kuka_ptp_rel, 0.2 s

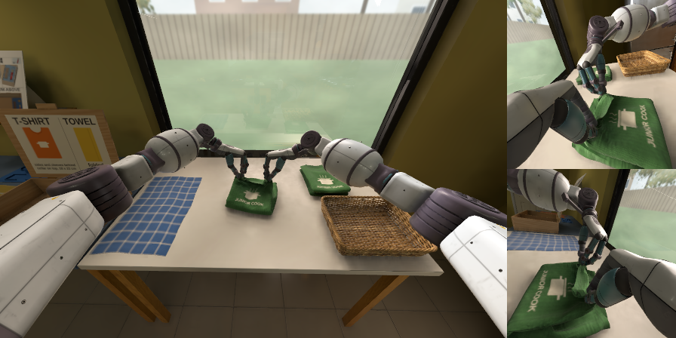R joints 98 33 -69 67 111 -58 -29, 877 -72 91, -20 33 -92, 58 80 16, 0, tips 21 48 155, 25 66 155, 5 60 154. L joints 105 23 -77 47 123 -71 -51, 898 60 89, -28 -25 -93, -36 92 -14, 0, tips 18 -44 154, 26 -61 154, 7 -62 155. Torso joints 413. Base. Head 0 35. Camera 233 0 582, 82 0 -57, 0 -100 0

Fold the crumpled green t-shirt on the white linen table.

R: PTP_REL {A1 -0.48, A2 -1.58, A3 0.55, A4 -3.43, A5 0.26, A6 -0.59, A7 -2.39}
L: PTP_REL {A1 -0.40, A2 -2.47, A3 0.58, A4 -4.91, A5 -0.14, A6 -1.05, A7 -2.55}
L: GRIP(0.5)
